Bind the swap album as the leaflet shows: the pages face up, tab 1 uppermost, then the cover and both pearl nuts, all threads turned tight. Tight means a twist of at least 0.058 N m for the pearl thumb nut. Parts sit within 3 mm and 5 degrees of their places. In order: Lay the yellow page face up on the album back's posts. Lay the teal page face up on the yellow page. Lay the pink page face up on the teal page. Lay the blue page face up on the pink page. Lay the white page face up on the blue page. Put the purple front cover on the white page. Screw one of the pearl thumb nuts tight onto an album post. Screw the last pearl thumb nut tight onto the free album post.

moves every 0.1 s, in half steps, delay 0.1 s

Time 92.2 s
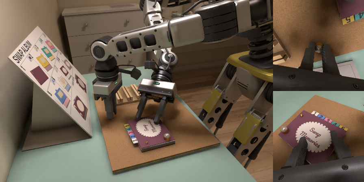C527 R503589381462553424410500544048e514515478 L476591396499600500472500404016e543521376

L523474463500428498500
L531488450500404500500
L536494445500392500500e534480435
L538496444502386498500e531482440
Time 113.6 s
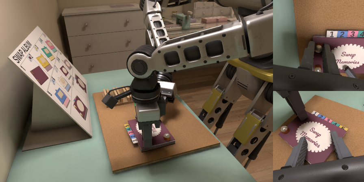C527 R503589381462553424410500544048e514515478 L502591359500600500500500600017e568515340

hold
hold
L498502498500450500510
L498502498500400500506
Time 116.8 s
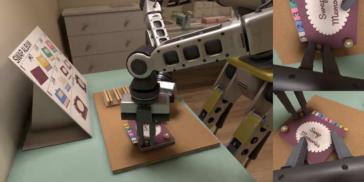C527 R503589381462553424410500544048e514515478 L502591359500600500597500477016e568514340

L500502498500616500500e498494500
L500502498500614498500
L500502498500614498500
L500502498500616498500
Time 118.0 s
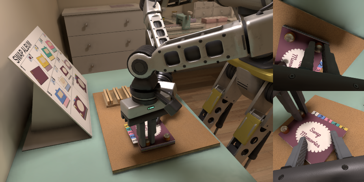C527 R503589381462553424410500544048e514515478 L502591359500600500407499464016e568515340

L498502498500614500500
L498502498500616500500
L498502498500616500500e500494500
L498502498500616500500
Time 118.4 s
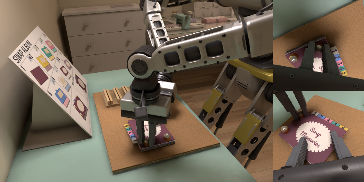C527 R503589381462553424410500544048e514515478 L502591359500600500411500546017e568515340

L500502500500616500500
L500502498498610498500
L498502498498570500500
L498502498500526500500
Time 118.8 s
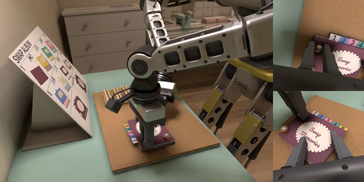C527 R503589381462553424410500544048e514515478 L502591359500600500474500597017e568515340

hold
hold
L498504498500530498500
L498504498500554498500
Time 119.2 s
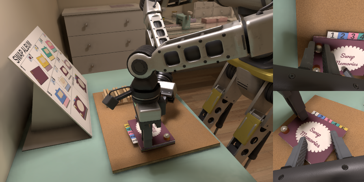C527 R503589381462553424410500544048e514515478 L502591359500600500485500599017e568515340

L500504498500542500500
hold
hold
L498502498500454498510
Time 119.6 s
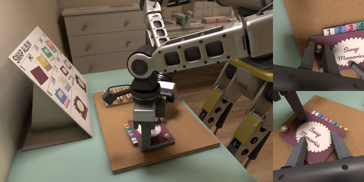C527 R503589381462553424410500544048e514515478 L502591359500600500512500599017e568515340

L498502498500410498506
L498502502500390500500e498492502
L498502500500390500500
L498502500500390500500
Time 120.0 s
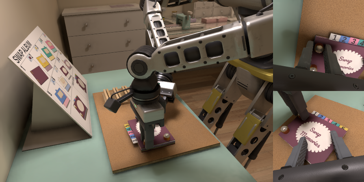C527 R503589381462553424410500544048e514515478 L502591359500600500460500592023e568515340

L498502500500390500500
L498502500500388500500
L498502500500388500500
L498502498500390500500
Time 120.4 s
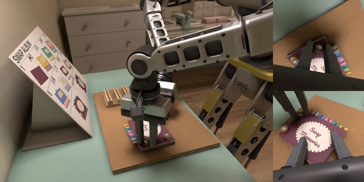C527 R503589381462553424410500544048e514515478 L502591359500600500406500534023e568514340

L498502498500406500477
L498502498500484500500
L498504500500568500500e500494500
L498504500500612500500
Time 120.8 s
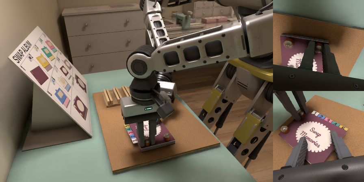C527 R503589381462553424410500544048e514515478 L502591359500600500402500482017e568515340

L498502500500622500500
L500502498500622498500
L498502498500622498500
L500502498500622498500
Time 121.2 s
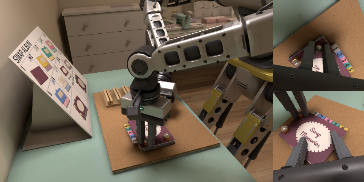C527 R503589381462553424410500544048e514515478 L502591359500600500421500561018e568515340

L500502500500614500500
L498504498500572500500
L498504498500528500500
hold
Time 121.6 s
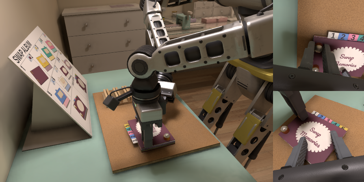C527 R503589381462553424410500544048e514515478 L502591359500600500483500599017e569515340

hold
L498504498500530498500
L498504498500554498500
L500504498500542500500
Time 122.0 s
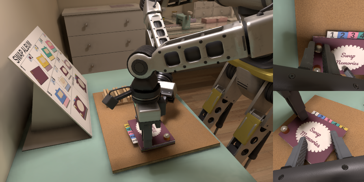C527 R503589381462553424410500544048e514515478 L502591359500600500494500600017e568515340

hold
L498502498
hold
L498502498500492498510
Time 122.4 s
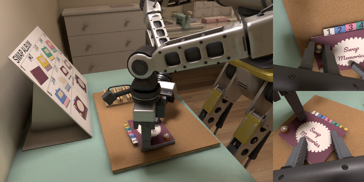C527 R503589381462553424410500544048e514515478 L502591359500600500512500599017e569515340

L498502498500454500506e496492501
L498502500500414500500
L498502500500394500500
L498502500500390500500
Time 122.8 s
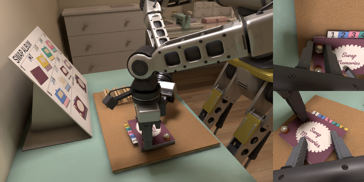C527 R503589381462553424410500544048e514515478 L502591359500600500480500598023e568514340

L498502500500388500500
L498502500500388500500
L498502500500390500500
L498502500502390500500e500492500
